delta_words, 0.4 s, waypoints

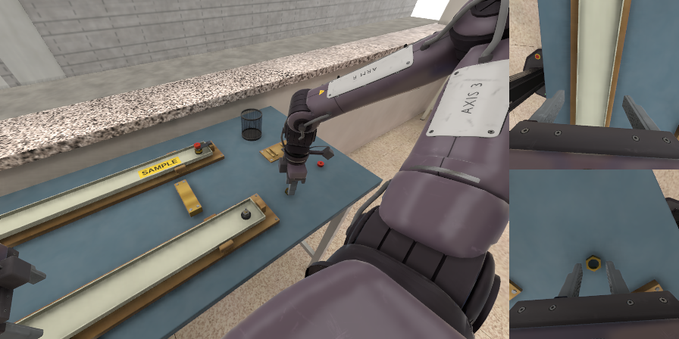R 117 507 434, 0 100 -1, 4 -1 -100, 37. L -379 411 86, 0 100 0, -56 0 83, 92. Base. Camera 524, 0 70 71, 100 0 0

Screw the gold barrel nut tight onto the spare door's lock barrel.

R down 19 away 1 tipaway 0 close 37 L right 0 tipaway 0 B499501500
